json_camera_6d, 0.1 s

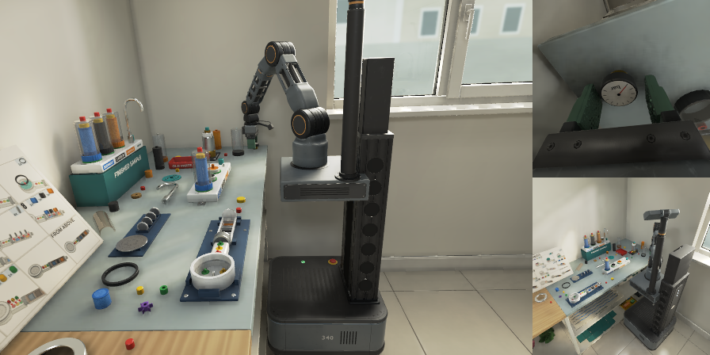R -69 -167 1630, 4 94 35, -12 35 -93, 58. Base. Camera 427, -4 -94 -35
{"arm": {"position": [-0.069, -0.167, 1.630], "rotation": [0.992, 0.007, -0.128, -0.122, 0.349, -0.929], "gripper": 0.058}, "base": [0.000, 0.000, 0.000]}

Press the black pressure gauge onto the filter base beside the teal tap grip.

{"arm": {"position": [-0.070, -0.168, 1.631], "rotation": [0.992, 0.008, -0.127, -0.122, 0.350, -0.929], "gripper": 0.018}, "base": [0.000, 0.000, 0.000]}
